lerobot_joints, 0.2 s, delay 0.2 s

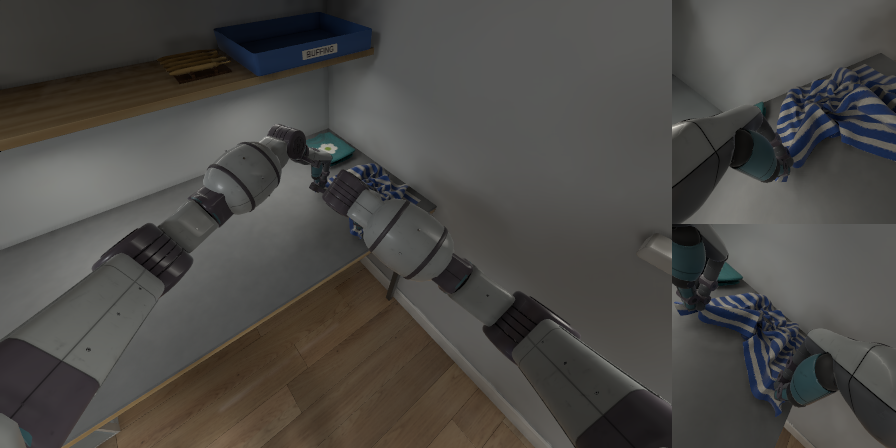R joints 55 21 -51 101 4 -106 83, 713 -83 871, 2 -1 -100, 77 -64 2, 0, tips 23 47 155, 30 59 154, 10 61 155. L joints 71 19 -52 64 51 -57 -2, 906 53 870, 0 -1 -100, -84 54 -1, 0, tips 18 -51 154, 29 -58 153, 3 -60 154. Torso joints 521. Base. Head 0 49. Camera 164 -1 1492, 66 0 -75, 0 -100 0
{"right_j1.pos": 54.9, "right_j2.pos": 21.3, "right_j3.pos": -51.3, "right_j4.pos": 100.7, "right_j5.pos": 3.7, "right_j6.pos": -106.1, "right_j7.pos": 83.2, "right_grip.pos": 0, "right_thumb_x.pos": 23.1, "right_thumb_y.pos": 47.4, "right_thumb_z.pos": 154.8, "right_index_x.pos": 30.3, "right_index_y.pos": 58.6, "right_index_z.pos": 153.6, "right_middle_x.pos": 10.4, "right_middle_y.pos": 61.1, "right_middle_z.pos": 154.8, "left_j1.pos": 71.3, "left_j2.pos": 19.4, "left_j3.pos": -51.8, "left_j4.pos": 64.1, "left_j5.pos": 50.9, "left_j6.pos": -56.9, "left_j7.pos": -1.7, "left_grip.pos": 0, "left_thumb_x.pos": 17.7, "left_thumb_y.pos": -50.6, "left_thumb_z.pos": 153.6, "left_index_x.pos": 29.4, "left_index_y.pos": -58.2, "left_index_z.pos": 153.4, "left_middle_x.pos": 3.3, "left_middle_y.pos": -60.4, "left_middle_z.pos": 154.3, "t1.pos": 521.1, "forward.pos": 0.0, "left.pos": 0.0, "turn_left.pos": 0.0, "pan.pos": 0.0, "tilt.pos": 48.7}

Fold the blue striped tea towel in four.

{"right_j1.pos": 55.4, "right_j2.pos": 22.1, "right_j3.pos": -52.7, "right_j4.pos": 105.9, "right_j5.pos": 4.5, "right_j6.pos": -108.5, "right_j7.pos": 82.0, "right_grip.pos": 0, "right_thumb_x.pos": 27.1, "right_thumb_y.pos": 91.0, "right_thumb_z.pos": 134.0, "right_index_x.pos": 28.0, "right_index_y.pos": 35.6, "right_index_z.pos": 141.9, "right_middle_x.pos": 6.6, "right_middle_y.pos": 47.5, "right_middle_z.pos": 147.0, "left_j1.pos": 69.4, "left_j2.pos": 24.9, "left_j3.pos": -50.3, "left_j4.pos": 72.9, "left_j5.pos": 51.6, "left_j6.pos": -59.2, "left_j7.pos": 0.4, "left_grip.pos": 0, "left_thumb_x.pos": 26.2, "left_thumb_y.pos": -91.3, "left_thumb_z.pos": 133.8, "left_index_x.pos": 28.3, "left_index_y.pos": -35.2, "left_index_z.pos": 141.8, "left_middle_x.pos": 6.7, "left_middle_y.pos": -49.4, "left_middle_z.pos": 147.9, "t1.pos": 521.4, "forward.pos": 0.0, "left.pos": -0.1, "turn_left.pos": 0.0, "pan.pos": 0.0, "tilt.pos": 48.6}
